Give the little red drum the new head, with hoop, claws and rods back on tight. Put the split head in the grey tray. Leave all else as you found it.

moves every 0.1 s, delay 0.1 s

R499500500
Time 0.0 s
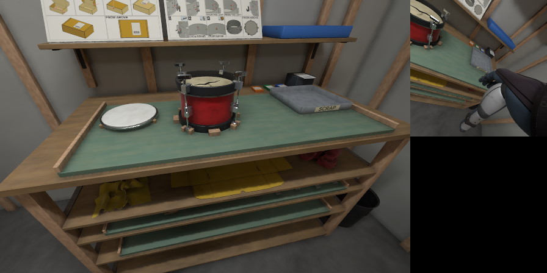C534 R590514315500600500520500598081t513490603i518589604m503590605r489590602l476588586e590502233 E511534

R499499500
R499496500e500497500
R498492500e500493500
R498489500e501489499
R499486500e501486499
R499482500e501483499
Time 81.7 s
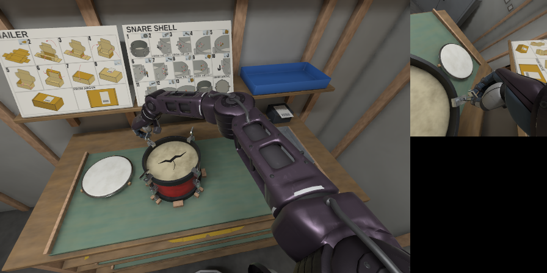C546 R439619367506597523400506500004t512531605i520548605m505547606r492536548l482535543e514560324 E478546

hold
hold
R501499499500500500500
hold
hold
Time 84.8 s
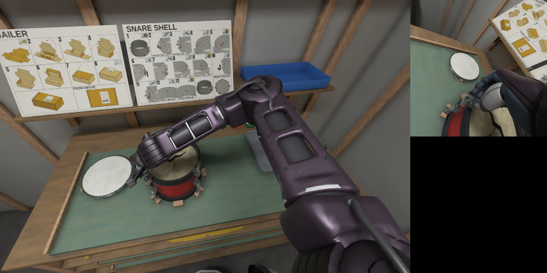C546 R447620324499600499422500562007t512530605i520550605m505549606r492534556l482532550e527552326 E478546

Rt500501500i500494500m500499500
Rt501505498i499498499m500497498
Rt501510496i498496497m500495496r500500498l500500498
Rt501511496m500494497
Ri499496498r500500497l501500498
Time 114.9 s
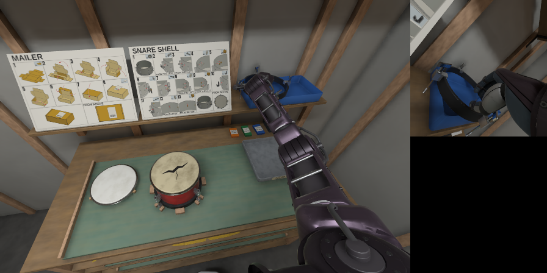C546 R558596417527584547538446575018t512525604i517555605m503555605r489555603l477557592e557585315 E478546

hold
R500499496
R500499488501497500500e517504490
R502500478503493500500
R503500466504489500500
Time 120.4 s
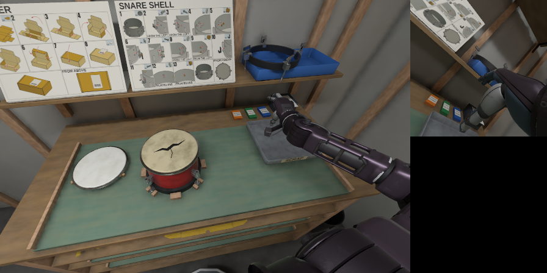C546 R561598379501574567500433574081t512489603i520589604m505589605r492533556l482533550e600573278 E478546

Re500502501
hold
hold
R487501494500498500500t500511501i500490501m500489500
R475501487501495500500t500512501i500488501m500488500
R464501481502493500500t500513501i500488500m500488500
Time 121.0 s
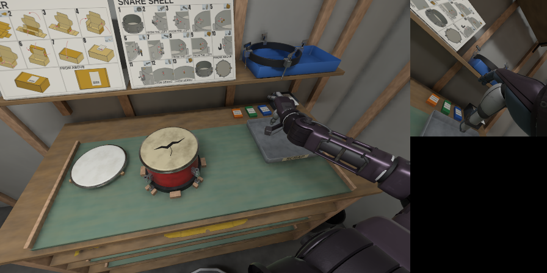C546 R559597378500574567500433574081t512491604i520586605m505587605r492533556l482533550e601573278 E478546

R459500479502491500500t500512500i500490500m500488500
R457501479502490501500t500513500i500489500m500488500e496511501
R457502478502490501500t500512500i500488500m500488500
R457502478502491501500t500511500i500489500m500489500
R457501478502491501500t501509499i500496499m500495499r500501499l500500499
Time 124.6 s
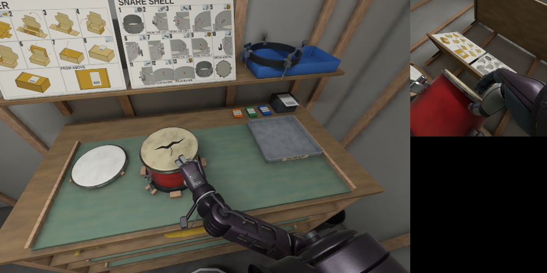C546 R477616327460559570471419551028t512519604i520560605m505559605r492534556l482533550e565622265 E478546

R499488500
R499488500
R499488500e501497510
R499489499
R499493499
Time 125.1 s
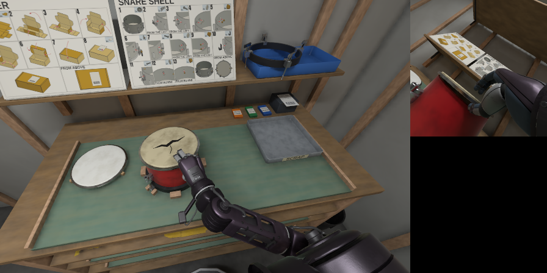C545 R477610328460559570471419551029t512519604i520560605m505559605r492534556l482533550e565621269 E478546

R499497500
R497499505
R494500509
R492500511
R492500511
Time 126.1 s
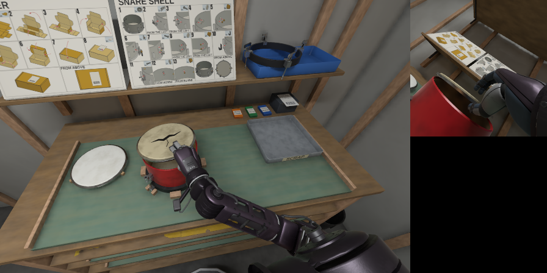C546 R473609335460559570471419551029t512519604i520560605m505559605r492534556l482533550e560621274 E478546

R495504506
R494502508
R494501509
R494501509
R494500508
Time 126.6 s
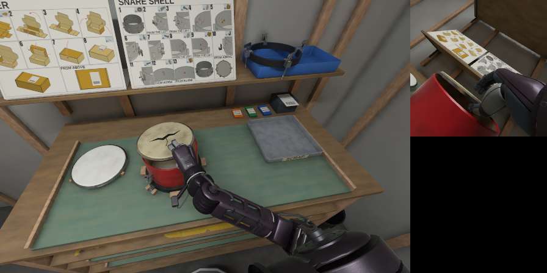C546 R471611339460559570471419551029t512519604i520560605m505559605r492534556l482533550e558621276 E478546

hold
hold
hold
R499499499502500501500t500505500i500495500m500496500e502500500
R499498499504500503500
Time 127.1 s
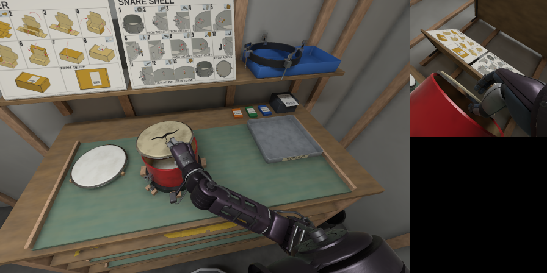C546 R470611341460559570471419551029t512519604i520560605m505559605r492534556l482533550e556621277 E478546

R500497499505500503500t500505500i500495500m500495500
R500497499505500503500t500504500i500494500m500495500
R500497499505500503500t500504500i500495500m500495500
R499497499505500503500t500504500i500494500m500495500
R499497499505500503500t500504500i500494500m500495500
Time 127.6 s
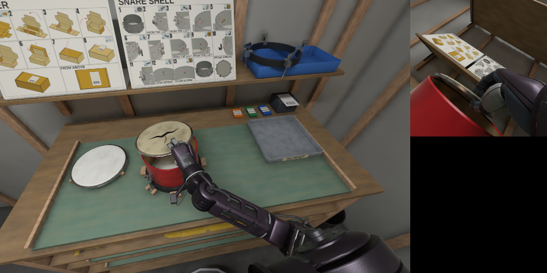C546 R470610341458551575475414545015t512525604i520552606m505552605r492534556l482533550e556623274 E478546

R499498499505500503500t500504500i500494500m500495500
R500498499505500502500t500499500i500499499m500495500
R499498499505500502500t501508498i499495498m500497499
R499497499505500503500t503525489i497488494m499491494r500500498l501500499
R499497499505500503500t505538478i496481491m499484489l501500498
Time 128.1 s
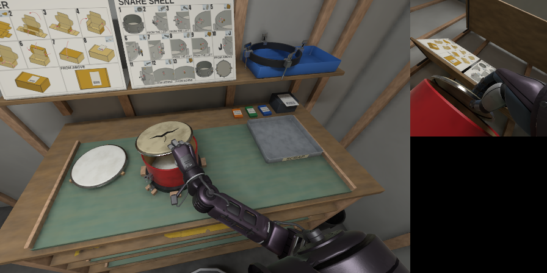C546 R470608341455543579479410537008t512526605i520547605m505547606r492534556l482533550e554625270 E478546

R499498499505500503500t506538476i495479489m498482488r500500497
R500497499505500503500t506535479l500500498
R500495499504500502500t505533480i496478489m499482489r500500498l500500498
R500491498503500501500t505532480r500500498
R500481498r500500498l501500498
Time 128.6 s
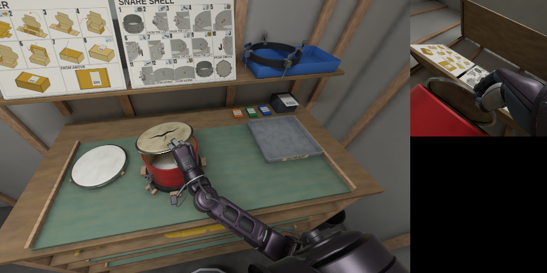C546 R470606341453532582484405528000t513534602i520546605m506546604r492534552l482533547e552626266 E478546

R500472498e504495515
R500466498t504530482i496479488r500500498l500500498e505492522
R500465498e504491525
R500464498e502490526
R500464497t504528482m498483489r500501498l500501499e500489526
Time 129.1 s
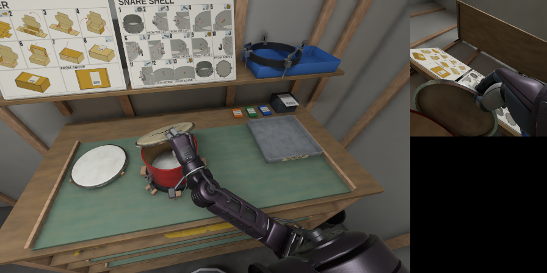C546 R470592340453531583485405527000t513536602i519544605m506545604r492534549l482533544e553624273 E478546

R500470497e499490522
R500477498e498493517
R499486499e498496510
R499494499e499498504
Re501499500
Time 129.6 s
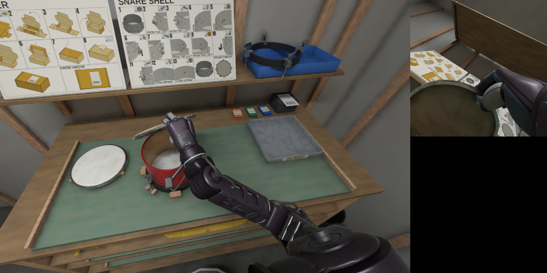C546 R471578340453532582484405527000t513537601i519544605m505545604r492535548l482534543e553620283 E478546

Rt504527484m498482488r499501499l500501499
hold
R506500502500501500500
R517500505500503500500
R531501510500505500500
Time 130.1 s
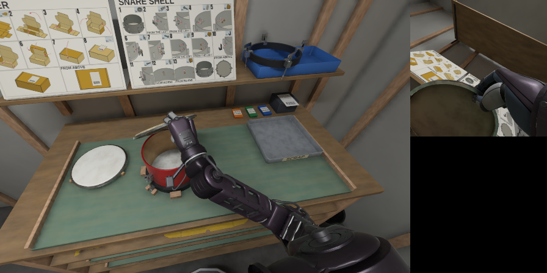C546 R472578340454532583484405528000t513537602i519544605m506545604r491535547l482535543e553619283 E478546

R543501514500507500500e536489492
R551501516500508500500e542485490
R553502517499508500500e541483487
R553502517499508500500e539482485
R553501517500509499500e537481483
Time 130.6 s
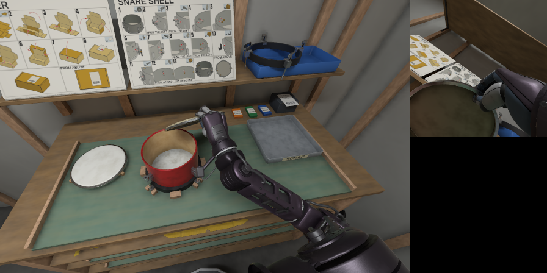C546 R496579348464533587488405530000t513537602i519544605m506545604r491535547l482535543e571613279 E478546

R554502517500509499500e533481481
R553502518499509500500e528482481
R553503519499509500500t503526484m498482487r500501500e524484481
R553504519499510500500e518487482
R553506520499510499500e514491483
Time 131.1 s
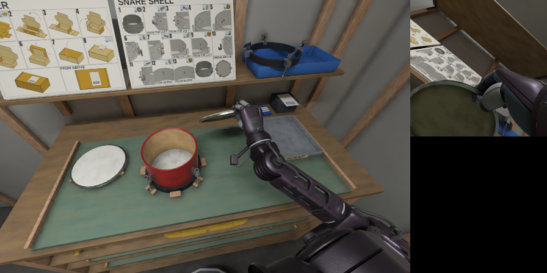C546 R524581357477534591492406533000t513537602i519544605m505545604r491536547l482535543e587604270 E478546

R552508521499510499500e508495485
R551510522499510500500e504499488
R551512522498511500500e501502492
R550514523498511500500e498504496
R549515523498511500500e496505500
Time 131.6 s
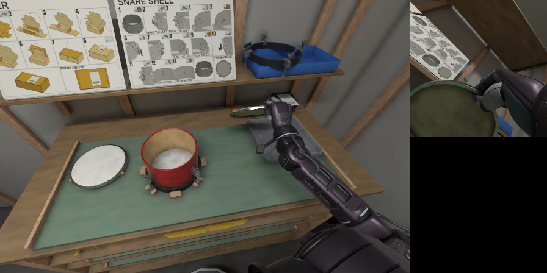C546 R552585368493537593497407537000t513537602i519544605m505545604r491536547l482535543e591601263 E478546

R548516524498511500500e493506504
R548516524498511500500e492507508
R546515523498511500500e491507511
R543515522498510500500t502526485e490507513
R535512518499508499500e490506513
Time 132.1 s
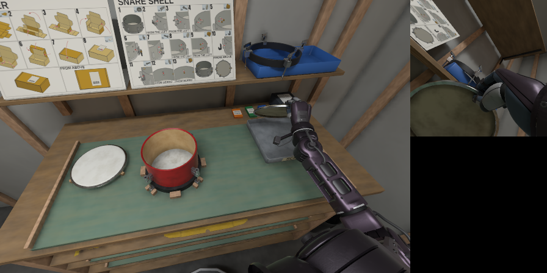C546 R577594380510540591505408540000t513537602i519544605m505545604r491536547l482535543e588604266 E478546

R525508513499506500500e492504511
R514504507499504500500
hold
hold
hold
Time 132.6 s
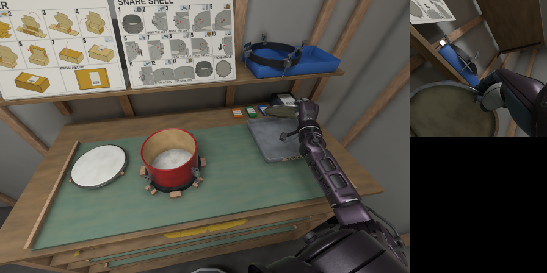C546 R587597385516541590507409541000t512536602i519544605m505545604r491536547l482535543e585606270 E478546

hold
R499510498
R499521497501500500500t503525486m499481486
R498527497e461532499
R498527497e469523500
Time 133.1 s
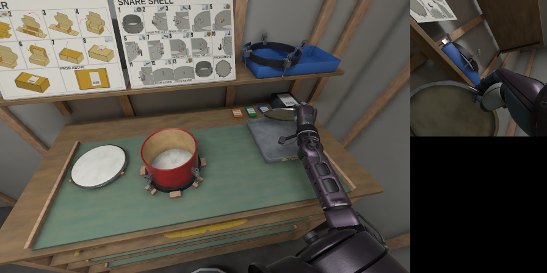C546 R587603385516541590507409540000t512536602i519544605m505544604r491536547l482535543e580610269 E478546

R498527496499500500500e490509497
R498525494e506499493
R498522491498500500500e509496491
R498521489496500500500e503500490
R497519488495500500500e499503489
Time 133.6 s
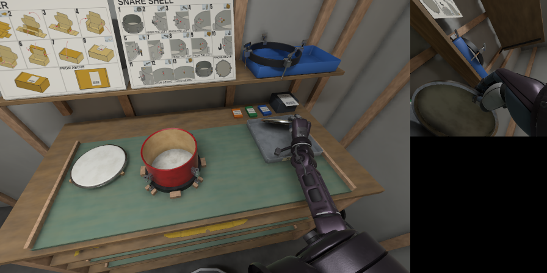C546 R586616382516543589508410542000t512536602i519544604m504544604r491536547l482535543e574616267 E478546

R496519488495500501500
R497519489495500501500
R498517491496500501500t502528484m499483488
R498514493496500500500
Rt503531483i496482490m499484490
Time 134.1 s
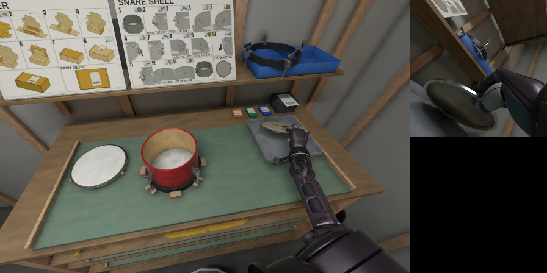C546 R585625376516548586509412547000t512532603i519543604m505543602r491536547l482535543e574617262 E478546

hold
R500502500
hold
Rt502527487i497486493m499487492
R501505499495501501500t500511496i499494497m500495497e498502499
R500508498491500502500t500499500i500501500m500501500e502500498
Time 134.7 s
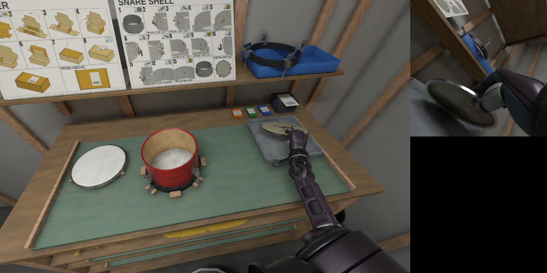C545 R585626376516549586509413548000t512531603i519543604m505543603r491536547l482535543e574617261 E478546

R499508498489499502500t500498500i500503500m500503500e515490498
R499509498489499502500t500497499i500505500m500504500
R499510497489500502500t500486500i502519501m500518502r500500502l500499501
R499511496489501502500t501476500i501524501m500527502r500500503l501498505
R498508496490500502500t501480500i500522500m500521501r500499503l500499503
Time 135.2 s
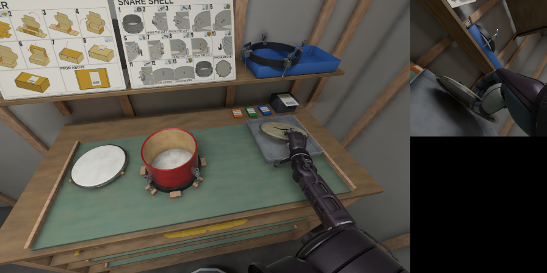C546 R585631374514563576512423562023t512520604i520556605m505556604r491536548l481535543e582611260 E478546

R499507497489500501500t501490500i499510499m500510500r500498505l500500504
R499506499490500501500t500499500i499503500r500499503l500499503
R499506500490500502500m500500501r500500503l501499503
R499506500490500502500r500500502l501499502
R499505500490500502500i500499500
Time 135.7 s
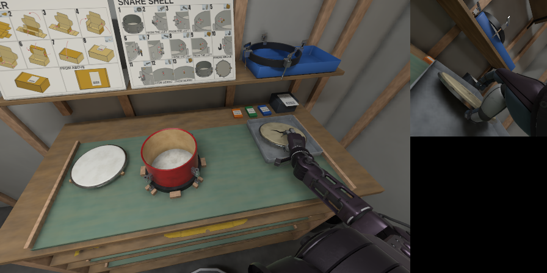C546 R585635373512576564514435575053t512506604i520571605m505571605r491535553l482533549e592599264 E478546

R499505500490500502500l500500501
R499505500490500502500r500499501
R499505500491500501500
R499505499492500501500
R499503499493500501500
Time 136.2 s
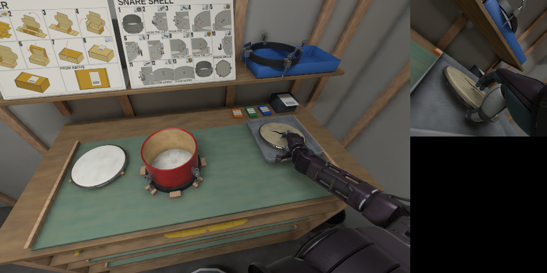C546 R585638372509586550516449585052t512506604i520570605m505571605r491534555l482533550e597589270 E478546

R499502498494500501500
R499502496495500501500
R498502495496500501500t500502500
R499494496497500500500
R499485497t500501500
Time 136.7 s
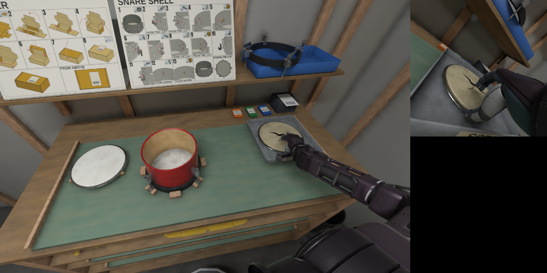C546 R584640370508590542517457589051t512507604i520570605m505571605r491534555l482533550e599583273 E478546

R499479497
R499478495501499500500
R500474494503497500500
R500469492506496500500
R502461489509494499500
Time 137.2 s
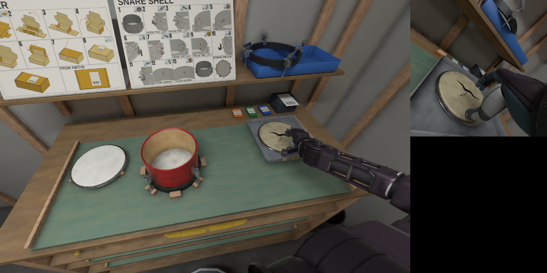C546 R585629368507590544514456588051t512508604i520570605m505571605r491534555l482533550e603573272 E478546

R505454486512492499500e507508460
R507453486513492498500e504513459
R506456487512493498500e501514464
R504467490509494499500e499511475
R503478493507496500500e499507483
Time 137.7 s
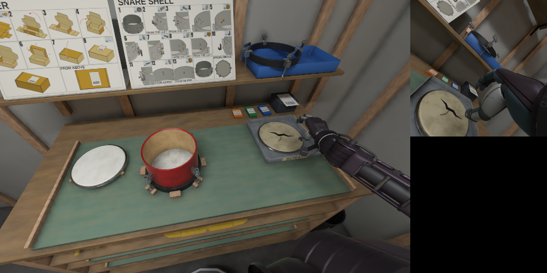C545 R587607363502580560503440580051t512508604i520570605m505571605r491534555l482533550e605575256 E478546

R501489497504498500500e499505492
hold
hold
hold
hold
R499502500
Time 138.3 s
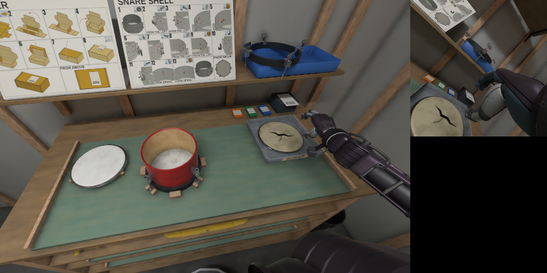C546 R588603362501577564501436577051t512508604i520570605m505571605r491534555l482533550e605577251 E478546

R499508500e500508500
R498515500e500515500
R499519500e501519500
R499516500e500516501
Re500509500
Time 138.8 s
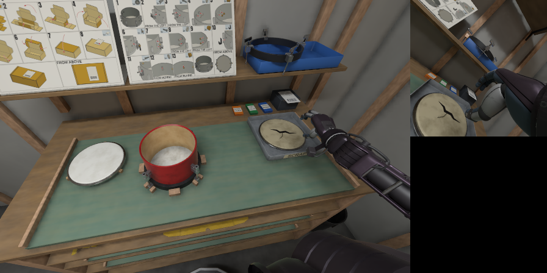C546 R588603362501577564501436577051t512508604i520570605m505571605r491534555l482533550e605576251 E478546

R498501500
hold
hold
hold
R486497498501498500500t500512500i500489500m500489500
R471494496501495500500t500513500i500488500m500488500
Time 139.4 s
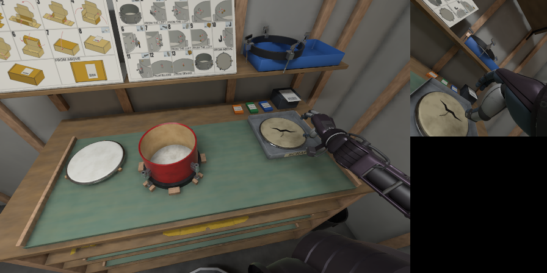C546 R588603362501577564501436577051t512508604i520570605m505571605r491534555l482533550e605578251 E478546

R454490494502492500500t500512500i500488500m500488500
R442486493503490501500t501504500i500498500m500497499
R433484492504489501500t502517496i499492498m500491497r500500498l501500498e498504514
R430484492504488501500t500502499i500498499m500497499r500501500l501500500
R429484492504487501500t501516495i499490498m500490497r500500499l500500499
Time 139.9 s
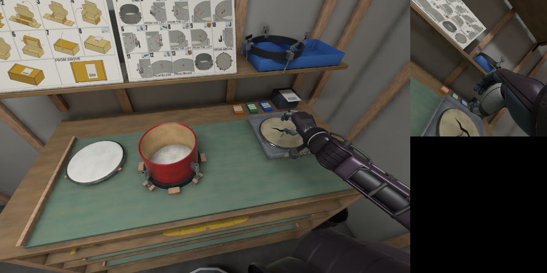C545 R564597359491574567491433573022t513523604i519558605m505557605r491534555l482533550e604580254 E478546

R429484492504487501500t499494502i501503501m500502501r500500501l500500501
R428485491503487501500t500507499i500497500m500497500r500500499l500500499e493495540
R429486490503487501500t499491503i501504501m500505502r500500501l500500501e490493544
R434489489503489501500e484503542
R439492489503490501500e476523534
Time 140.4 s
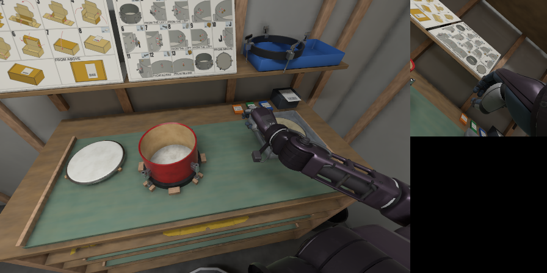C546 R528589354475569568477428565010t513530603i519553604m505553604r492534554l482533549e601580273 E478546

R438495487502490501500
R432497485502489502500
R427499483502488501500
R425500481502488501500
R427501480502489501500e438534522
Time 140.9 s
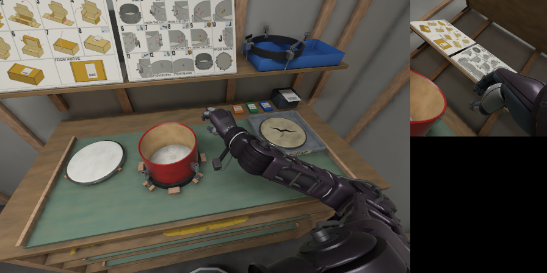C546 R495587348463566566468425557021t512523605i520556605m505556605r492534555l482533550e581597289 E478546

R428502480501490502500e438528517
R430504480501490502500e439523511
R429506480501490501500e440519506
R432512481502491501500e443517499
R436518482502493501500e449516492
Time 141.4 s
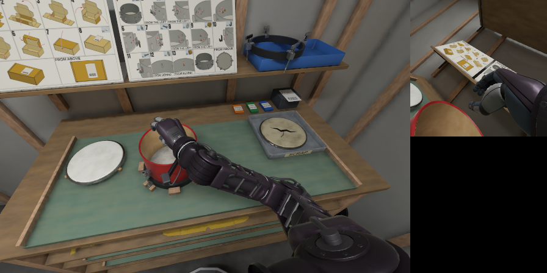C546 R459588338450563560460422549021t512523605i520556605m505556605r492534555l482533550e550612297 E478546

R442527484501495501500e456517484
R449533486501496502500e463516478
R454540487e467516473
R457545489e468515470
R460545490501500501500e469513469
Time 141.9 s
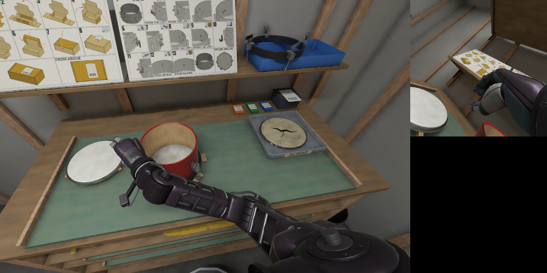C546 R431602331444560557458420543021t512523605i520556605m505556605r492534555l482533550e528619289 E478546

R463543491
R470536492
R479526493e482501485
R488515495e491499496
hold
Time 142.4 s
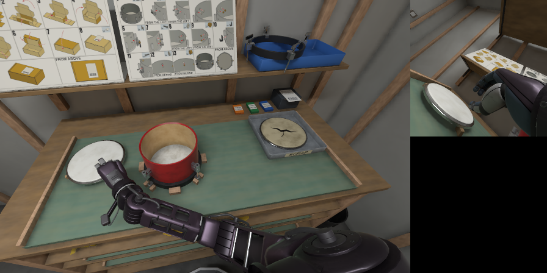C546 R414620327444559558458419542021t512523605i520556605m505556605r492534555l482533550e514623276 E478546

hold
R500500500
hold
R499502500
R498509502e500498504
R496517503e499497507
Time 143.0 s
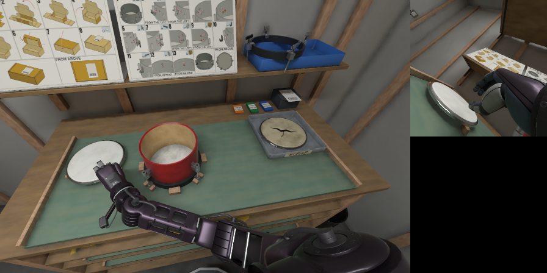C546 R412622326444559557458419542021t512523605i520556605m505556605r492534555l482533550e513623276 E478546

R495521505e498496509
R494522505e496495510
R494522505e495493511
R495521505e494493510
R494517505e493493509
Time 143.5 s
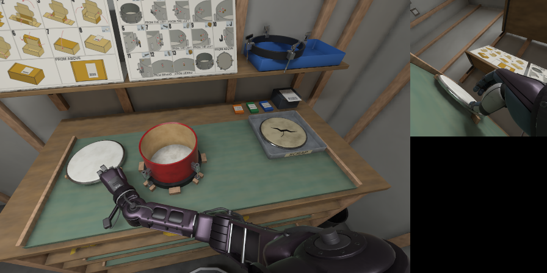C546 R410632329444559558459419542021t512523605i520556605m505556605r492534555l482533550e511621281 E478546

R494512505e491493508
R492506507e490492508
R492502507e490491508
R492500507e490491508
R493500507e491492507
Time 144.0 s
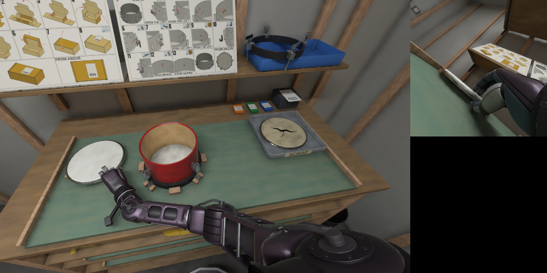C546 R407638332443559557459419542020t512523605i520556605m505556605r492534555l482533550e506617285 E478546

R495500504
Rt500499500
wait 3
Rt500499500
R501500499
hold
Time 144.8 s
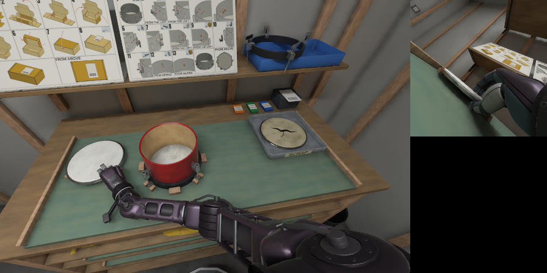C546 R405638334444559557458420542021t512523604i520556605m505556605r492534555l482533550e504615287 E478546

hold
Rt501498500
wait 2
Rt500503500i500496500m500496500
Rt500504500
Rm500495500
Rt500499500i500496500m500495500
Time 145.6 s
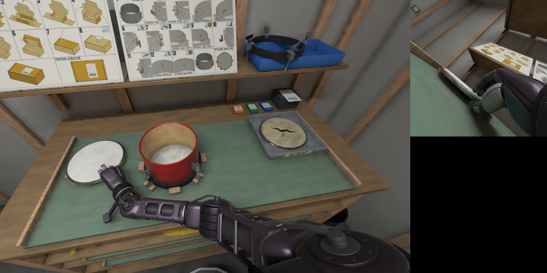C546 R405638334444559557458420542017t513524604i520553605m505553605r492534555l482533550e504615287 E478546

Rt500503499i500499500m500498499l501500499
Rt500504499r500500498l501500498
Rt500505499
Rt500505499i499499499r500500497l500500498
Rm500497499
Rt500504499l500501498
R500500499r500501499
R501500496
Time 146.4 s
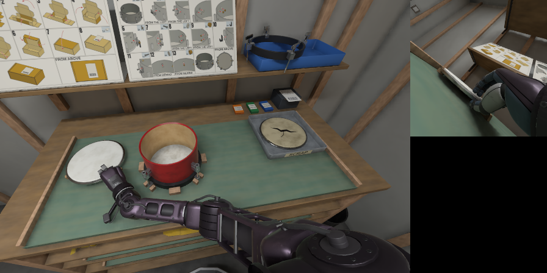C546 R405638334444559557458419542015t513525604i519552605m506553605r492534552l482533547e504615287 E478546

R502500494e504500502
R503500492e505499504
R503500492e505500504
R503500492
R502499492
